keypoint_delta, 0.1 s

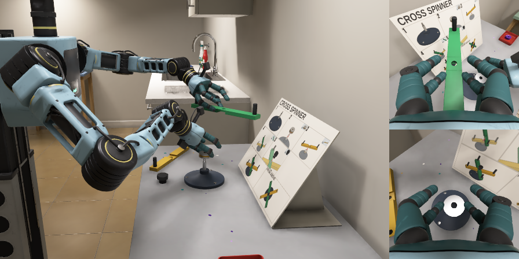R 45 380 1057, 55 65 52, 69 0 -73, 57, tips 19 -37 131, 19 37 131, -19 27 131, -19 -28 131. L 85 250 1156, 66 52 -55, -64 0 -77, 46, tips 19 31 131, 19 -31 131, -19 -23 131, -19 23 131. Base. Camera 502, 0 29 96, 100 -1 0

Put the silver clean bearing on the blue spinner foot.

R498508510493499506502499502t500500500m500486496r500514496 L500500500502499503497499496t500500500i500500500m500514496r500486496 B500500500
